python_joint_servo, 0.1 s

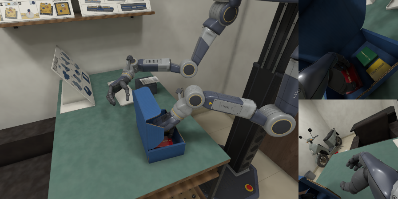R joints 7 34 23 56 56 -73 -11, 630 -173 939, 6 90 -43, 100 -7 -1, 48, tips 15 15 124, 21 78 125, 4 78 125, -13 79 121, -28 80 110. L joints 4 18 -34 87 1 -67 15, 508 33 843, -2 1 -100, -96 28 2, 47, tips 15 -16 124, 21 -78 126, 4 -78 125, -13 -79 121, -28 -81 109. Torso joints 644. Base. Camera 732 482 1387, -29 -77 -57, -93 37 -2
right.servo_j([0.123, 0.600, 0.408, 0.978, 0.986, -1.278, -0.194])
right.gripper.move(0.048)
right.move_thumb(0.015, 0.015, 0.124)
right.move_index(0.021, 0.078, 0.125)
right.move_middle(0.004, 0.078, 0.125)
right.move_ring(-0.013, 0.079, 0.121)
right.move_little(-0.028, 0.080, 0.110)
left.servo_j([0.076, 0.309, -0.589, 1.516, 0.017, -1.163, 0.258])
left.gripper.move(0.047)
left.move_thumb(0.015, -0.016, 0.124)
left.move_index(0.021, -0.078, 0.126)
left.move_middle(0.004, -0.078, 0.125)
left.move_ring(-0.013, -0.079, 0.121)
left.move_little(-0.028, -0.081, 0.109)
torso.move(0.644)
base.move(0.000, 0.000, 0.000)

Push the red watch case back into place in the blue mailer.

right.servo_j([0.106, 0.526, 0.412, 1.083, 0.998, -1.300, -0.170])
left.servo_j([0.073, 0.301, -0.589, 1.477, 0.009, -1.115, 0.263])
left.move_little(-0.027, -0.081, 0.109)
